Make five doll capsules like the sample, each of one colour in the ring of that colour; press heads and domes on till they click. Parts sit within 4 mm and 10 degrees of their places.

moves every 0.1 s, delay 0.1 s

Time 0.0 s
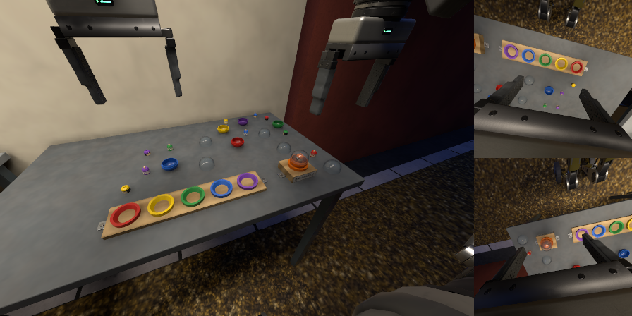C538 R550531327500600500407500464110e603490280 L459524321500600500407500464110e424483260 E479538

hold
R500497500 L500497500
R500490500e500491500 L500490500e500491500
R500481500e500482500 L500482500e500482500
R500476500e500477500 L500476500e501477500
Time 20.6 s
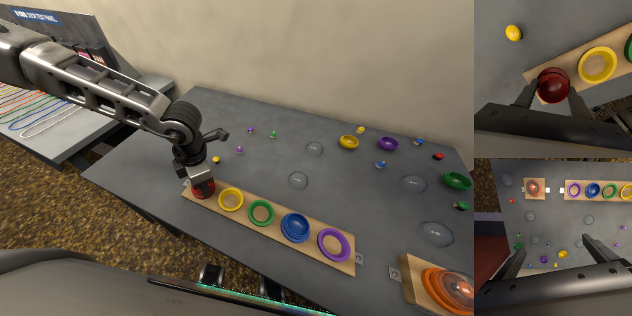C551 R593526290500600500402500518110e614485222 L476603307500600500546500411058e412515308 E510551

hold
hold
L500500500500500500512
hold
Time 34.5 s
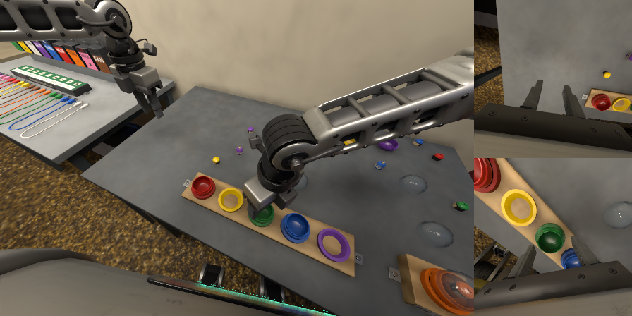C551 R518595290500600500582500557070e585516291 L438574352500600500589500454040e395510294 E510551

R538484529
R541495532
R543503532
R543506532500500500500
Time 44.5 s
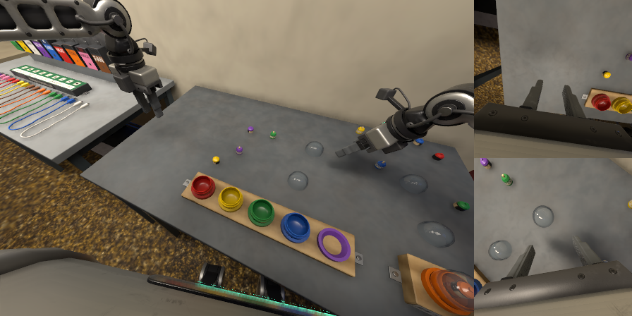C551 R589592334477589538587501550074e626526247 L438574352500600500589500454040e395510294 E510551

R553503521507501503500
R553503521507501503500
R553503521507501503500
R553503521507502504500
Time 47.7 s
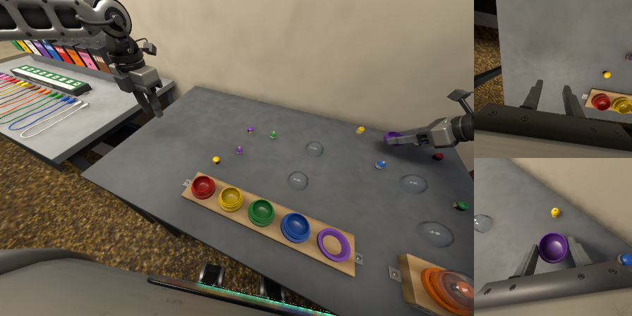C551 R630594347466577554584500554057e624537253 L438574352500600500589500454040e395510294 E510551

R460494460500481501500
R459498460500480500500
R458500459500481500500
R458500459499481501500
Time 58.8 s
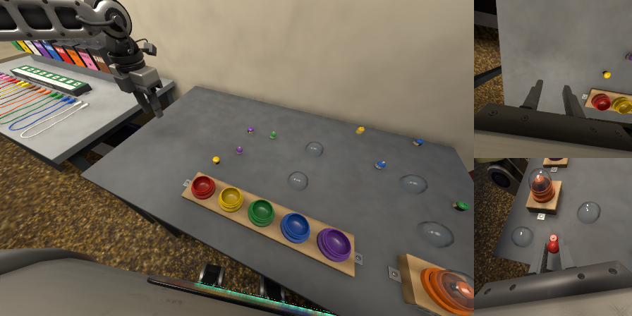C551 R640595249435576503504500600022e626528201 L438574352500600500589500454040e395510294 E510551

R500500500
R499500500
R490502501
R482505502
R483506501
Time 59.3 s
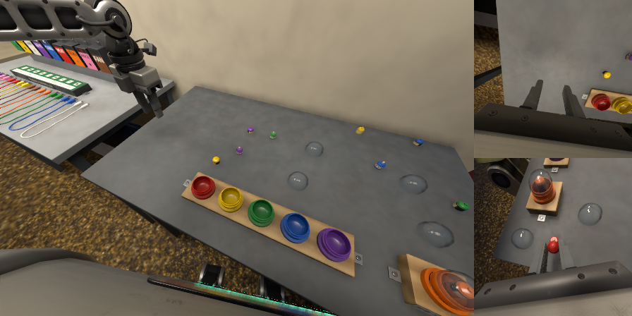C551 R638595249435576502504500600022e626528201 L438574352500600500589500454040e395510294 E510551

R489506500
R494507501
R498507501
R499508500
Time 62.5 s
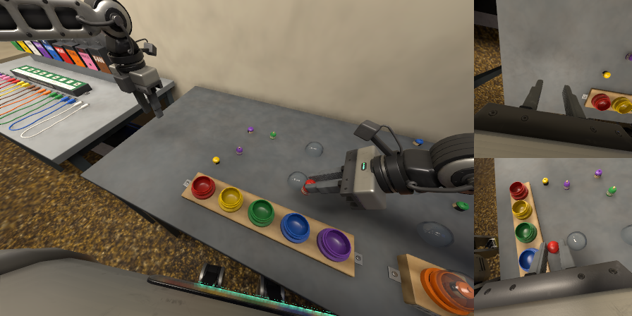C551 R540585299445577532550500586022e629538235 L438574352500600500589500454040e395510294 E510551

R446499512500508500500
R446499510500508501500
R446499509500508501500e456516561
R445500507500508500500e449514558
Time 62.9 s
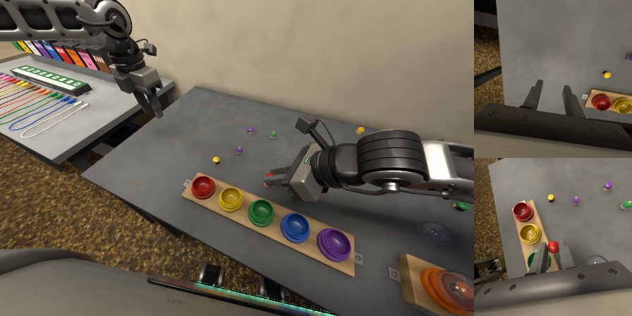C551 R517585304448577538559500580022e617547262 L438574352500600500589500454040e395510294 E510551

R445500505500508500500e442514552
R445501503500508500500e439513544
R445502502500508500500
R446503501500507500500
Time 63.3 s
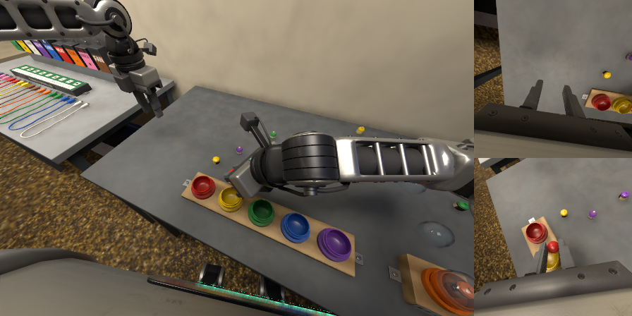C551 R491585306454577544570500572022e587553288 L438574352500600500589500454040e395510294 E510551

R456505499500505501500
R470506499501503501500
R485505499
R495502499500501500500
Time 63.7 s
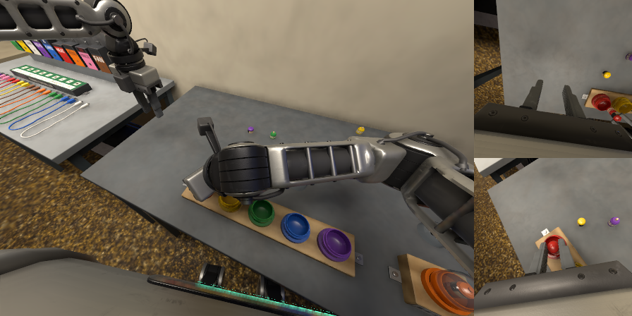C551 R477587306456576548573500568022e571557293 L438574352500600500589500454040e395510294 E510551

hold
hold
R498504503
R496510505
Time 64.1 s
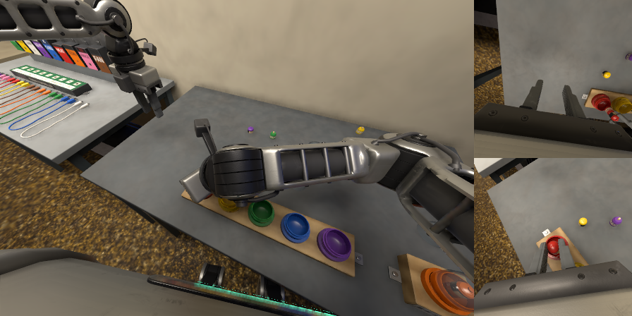C551 R477587306457577548574500567022e570557293 L438574352500600500589500454040e395510294 E510551

R496515504
R497518502
R499516501
R500512501
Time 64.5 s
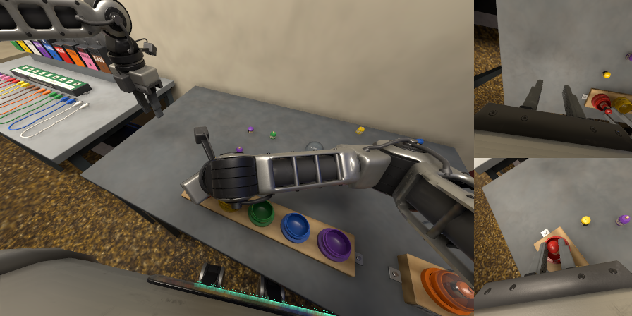C551 R475594307457577548574500568022e570560292 L438574352500600500589500454040e395510294 E510551

R500508500
R500505500
hold
hold
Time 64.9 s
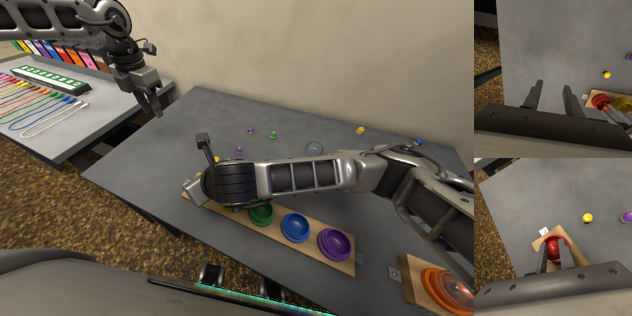C551 R475597307457577548574500568022e570562291 L438574352500600500589500454040e395510294 E510551

hold
R500500500500500500510
R500500500500500500503
R500500500500500500504
hold
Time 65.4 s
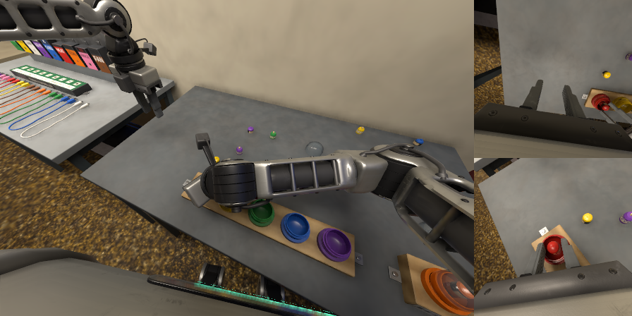C551 R475597307457577548574500568025e570562291 L438574352500600500589500454040e395510294 E510551

hold
hold
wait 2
R501484504499500500500
R503471511498501499500
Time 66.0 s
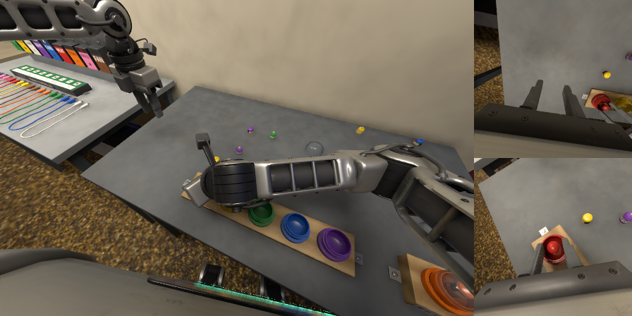C551 R475597307457577547574500568036e570562291 L438574352500600500589500454040e395510294 E510551

R507481526497504497500e501479508
R511501541495506495504e501488504
R512516548494506495500e500494502
R512523545494506496500e497499501
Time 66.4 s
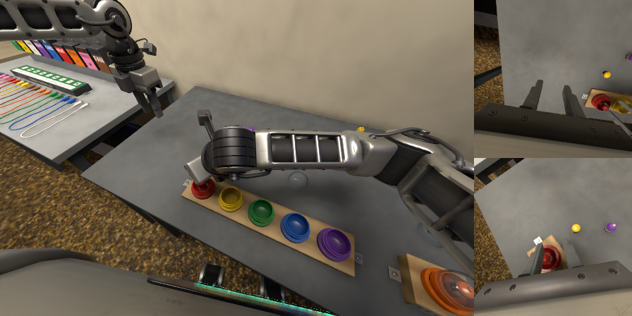C551 R478590318462580546577500564040e570555294 L438574352500600500589500454040e395510294 E510551

R510521535495505497500e495503500
R507516525497504497500e495503500
R503508513
R501503504
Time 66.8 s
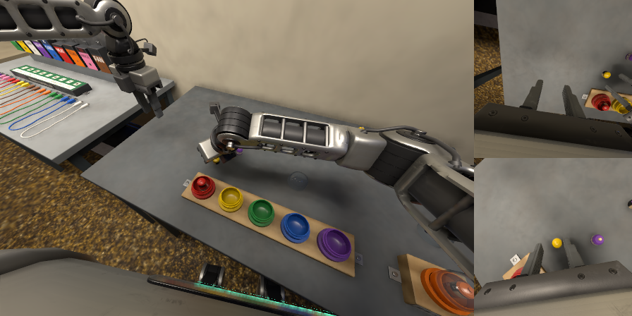C551 R482599333470586542581500558040e569555294 L438574352500600500589500454040e395510294 E510551

R500500500500500500500
hold
R500500500
R500502500
R500512501
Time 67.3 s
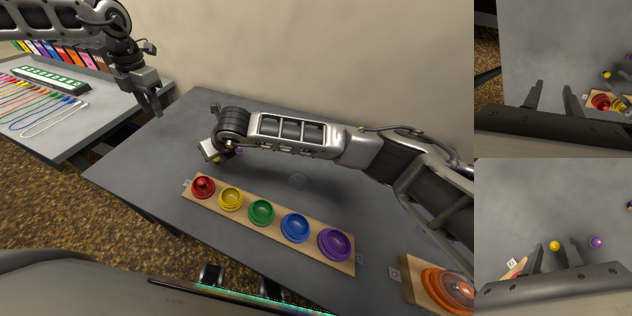C551 R482600334470586542582500558040e568556294 L438574352500600500589500454040e395510294 E510551

R500521501
R500519500
R500511500
hold
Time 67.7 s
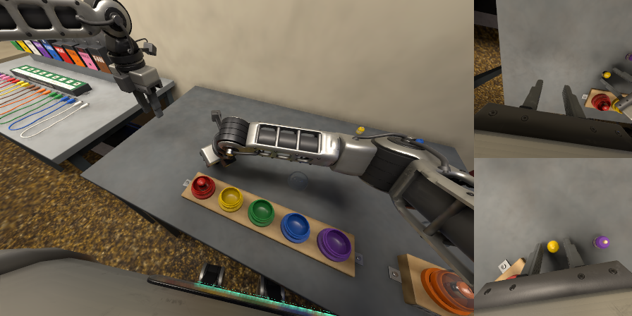C551 R482607335470586542582500558040e568559293 L438574352500600500589500454040e395510294 E510551

hold
hold
R500500500500500500460
hold
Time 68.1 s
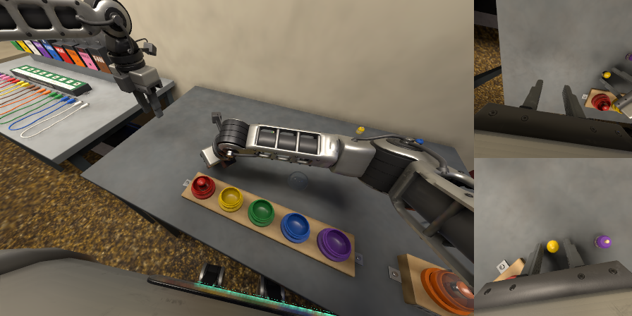C551 R482607335470586542582500558039e568559292 L438574352500600500589500454040e395510294 E510551

hold
hold
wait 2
R504483501
R511468503500501500500
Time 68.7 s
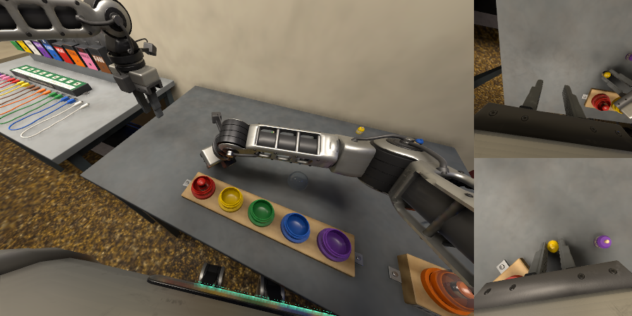C551 R482607335471586542582500558022e568559292 L438574352500600500589500454040e395510294 E510551

R526466506500503500500
R539476509500505500500
R549485512500505500500
R552493513499505500500
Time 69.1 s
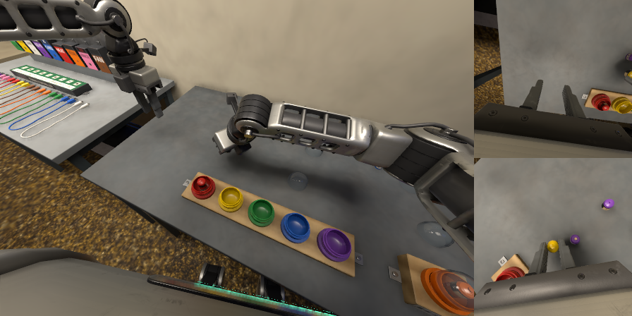C551 R495594338472586544585500553022e577553292 L438574352500600500589500454040e395510294 E510551

R553498513499506500500
R552499513500506500500
R552500512500505500500
R553500512500506500500e531494480
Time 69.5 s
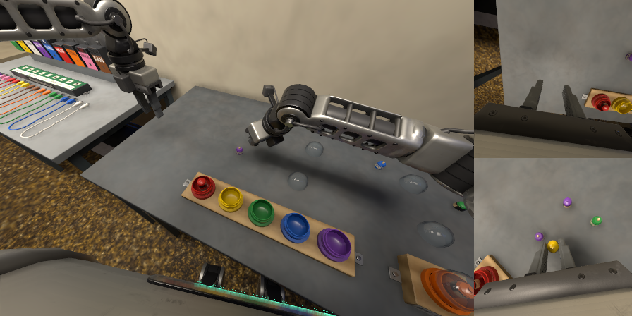C551 R517593343476586545588500547022e592552286 L438574352500600500589500454040e395510294 E510551

R553500512500506500500e529492480
R553499512500506499500
R553499513500506499500
R553499513500506500500
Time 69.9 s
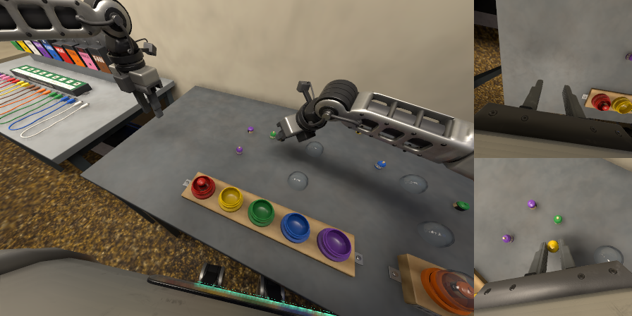C551 R540593348480586547592500539022e605549277 L438574352500600500589500454040e395510294 E510551

R553500512500505500500
R553500512500505500500
R553499513500506500500
R553499513500506500500
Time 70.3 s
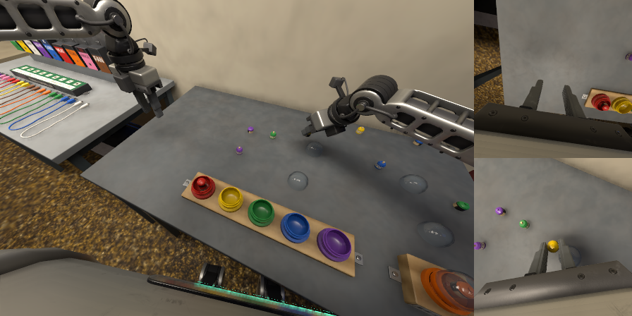C551 R562592353484586548595501531022e613547269 L438574352500600500589500454040e395510294 E510551

R553500512500506500500
R552500512501506499500
R553499512501506499500
R553499512500506500500
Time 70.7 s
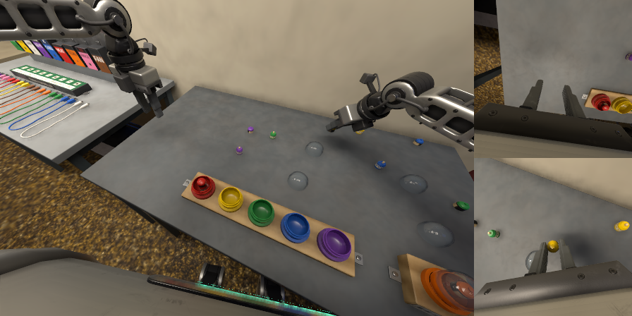C551 R588592359489586550598500522022e617546263 L438574352500600500589500454040e395510294 E510551

R553500512500506500500
R552500512500506500500
R552502512500506500500
R550503512500505500500
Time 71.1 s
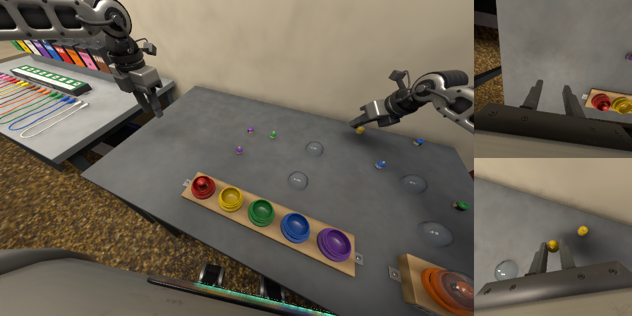C551 R610592364492586551599501513022e616545265 L438574352500600500589500454040e395510294 E510551

R541506510500504499500
R529506507501503499500
R515504504
R505502501500501500500
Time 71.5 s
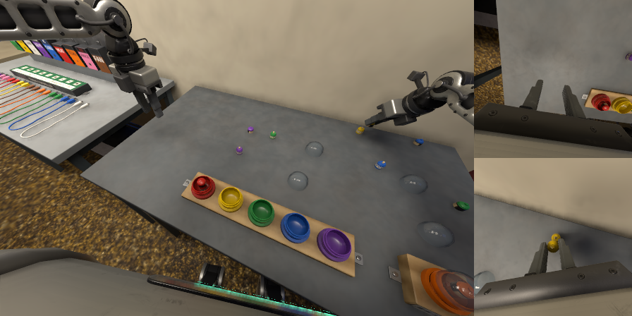C551 R623595368495586551600500509022e614546268 L438574352500600500589500454040e395510294 E510551

hold
hold
R500504508
R499508515
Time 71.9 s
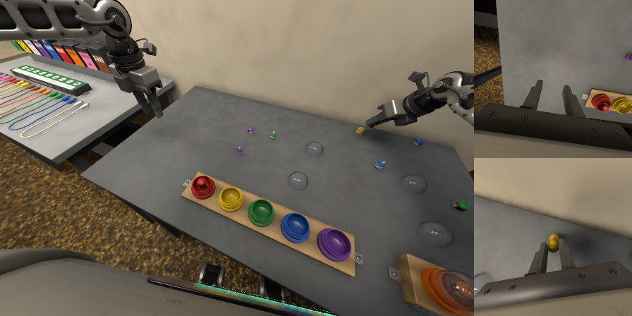C551 R623595368495586551600500509022e614546268 L438574352500600500589500454040e395510294 E510551

R498510514
R499510507
R501509502
R500509500
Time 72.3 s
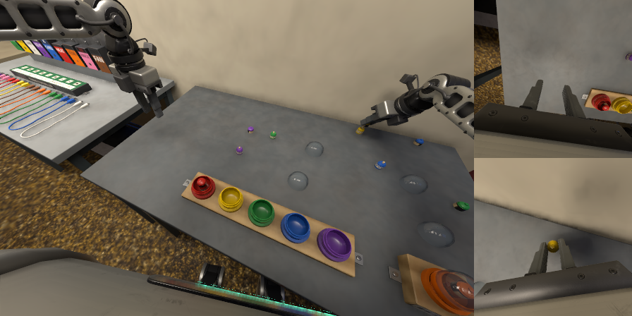C551 R623599372495586551600500509022e608547274 L438574352500600500589500454040e395510294 E510551

R500509500
R500509500
R500507499
hold
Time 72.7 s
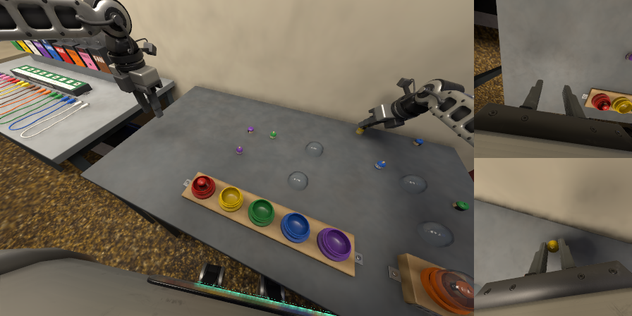C551 R623601373495585552600500509022e608548275 L438574352500600500589500454040e395510295 E510551

R500506500
hold
hold
R498488498
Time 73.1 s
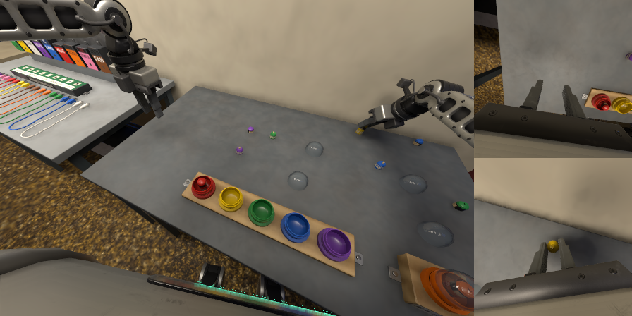C551 R623601373495585552600500509022e608548275 L438574352500600500589500454040e395510295 E510551

R493471496499499500500
R481461490500497500500
R468466481500495500500
R460478475500494500500e521490474
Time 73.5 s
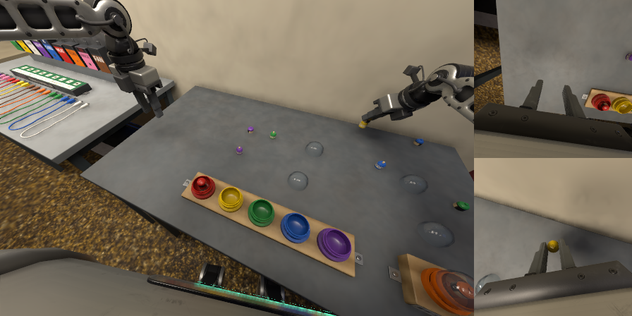C551 R617590369494586551599500512022e612545271 L438574352500600500589500454040e395510294 E510551

R455489472500493500500
R451497471499492500500
R451501471499492501500
R451502471499493501500
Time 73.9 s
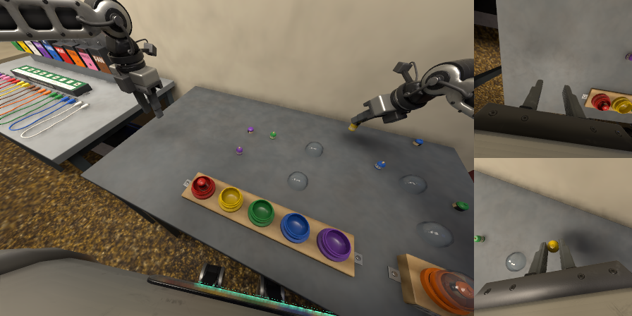C551 R598586358489586550598499522022e619542261 L438574352500600500589500454040e395510294 E510551

R451502471500493501500
R451502471500493500500
R452501471500492500500
R452501471499492500500
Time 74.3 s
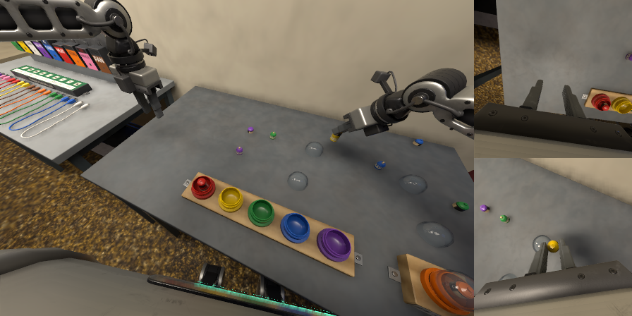C551 R575586344484586549594499533022e622543256 L438574352500600500589500454040e395510294 E510551

R452501471499493501500
R451501471500493501500
R451501472500493500500
R452501472500492500500e492502514
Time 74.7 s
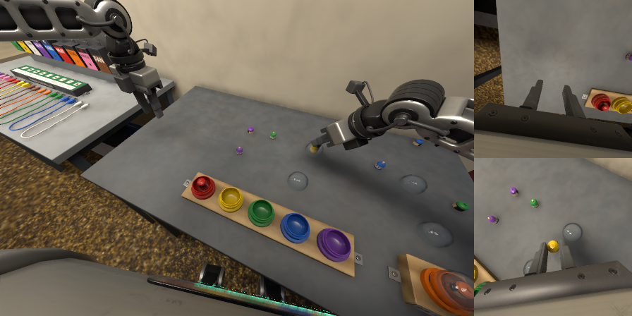C551 R557587333479586547591500541022e621544257 L438574352500600500589500454040e395510294 E510551

R452501472500492500500e490502517
R452501471499493500500
R452501471499493500500
R452501471500493500500
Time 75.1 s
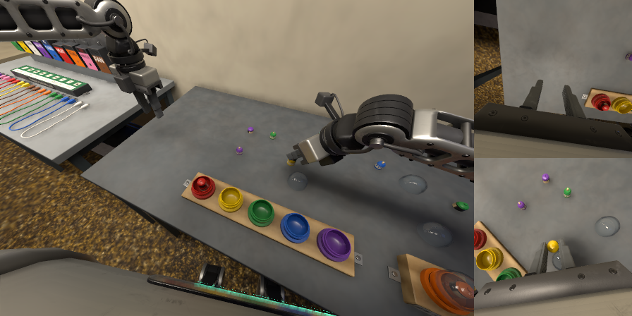C551 R537587321474586544586500551022e617546264 L438574352500600500589500454040e395510294 E510551

R452501471500492501500
R452501471500492501500
R452501472500493500500e466507531
R452501471500493500500e461505531
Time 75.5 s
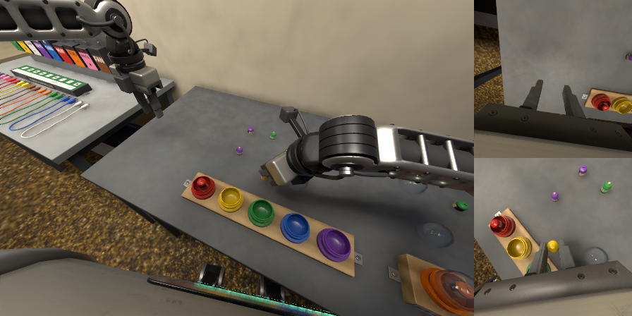C551 R516588309469586541580500560022e606551275 L438574352500600500589500454040e395510294 E510551

R454500472500493500500
R462500477499494500500
R473501483499496500500
R486501491
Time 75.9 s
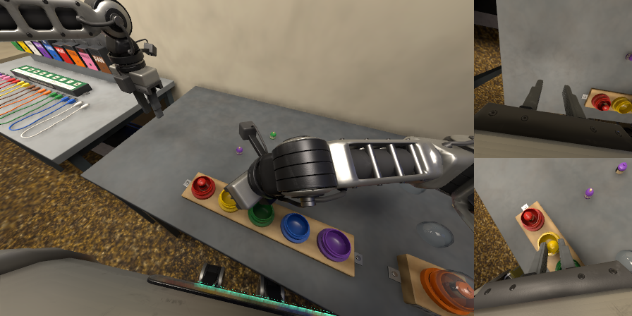C551 R499588298466586538574500567022e589553287 L438574352500600500589500454040e395510294 E510551

R495500497500499501500
hold
hold
R499504503
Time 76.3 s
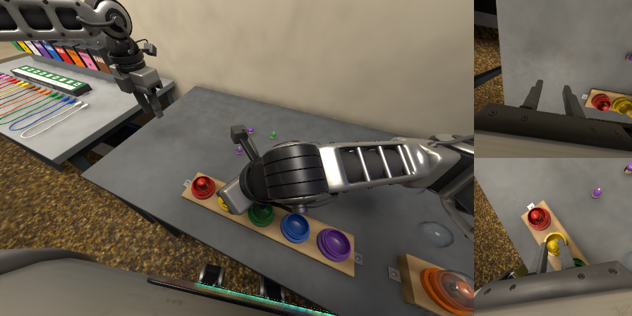C551 R496588297465586537573501568022e586554289 L438574352500600500589500454040e395510294 E510551

R498510505
R498515504
R498517502
R499516501
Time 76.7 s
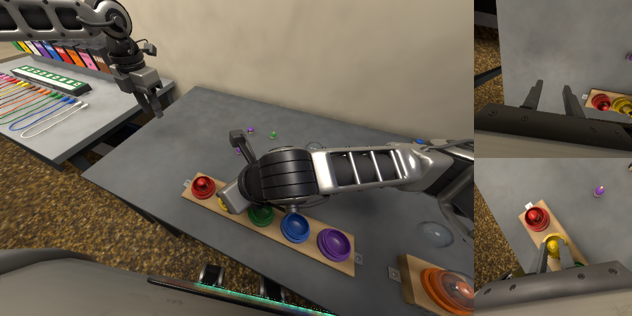C551 R496592298465586537573501568022e586556288 L438574352500600500589500454040e395510294 E510551

R500512500
R501508500
R500505500
hold
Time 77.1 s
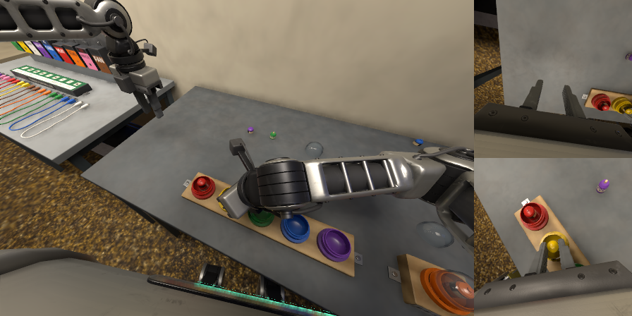C551 R496597298465586537574501568022e586559286 L438574352500600500589500454040e395510294 E510551

hold
hold
R500500500500500499510
R500500500500500499504
R500500500500500500509
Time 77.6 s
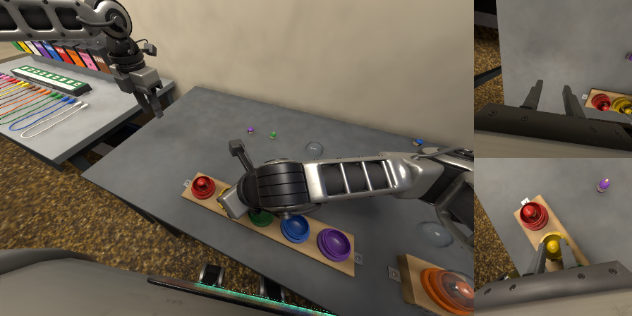C551 R495597298465586537573500568032e586559287 L438574352500600500589500454040e395510294 E510551

hold
hold
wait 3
R506483502500501500500
R514467505501502500500
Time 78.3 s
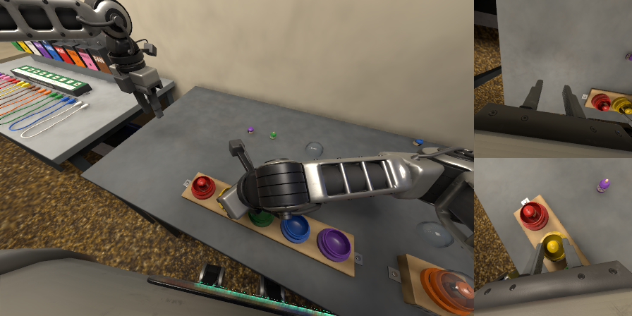C551 R496597298465586537573500568036e586559287 L438574352500600500589500454040e395510294 E510551

R529468511502505501500
R544480516502508502504
R553491519502510502500e551487468
R555499519502510502500
